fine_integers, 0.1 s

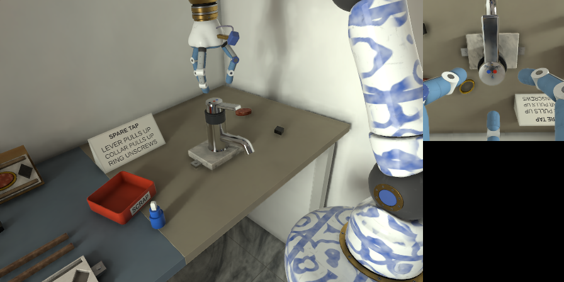R 520 25 225, 0 0 -100, 51 86 0, 71, tips 0 -45 147, 37 21 147, -37 21 147. Base. Camera -7 458 473, 67 -52 -53, -66 -75 -9
52012,2451,22530,8351,30274,-50,7064,0,-4519,14707,3690,2105,14710,-3673,2095,14712,0,0,0

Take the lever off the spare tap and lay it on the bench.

52030,2425,22519,8325,30264,-28,6157,0,-4319,14707,3590,2005,14710,-3573,2095,14712,-14,-11,0
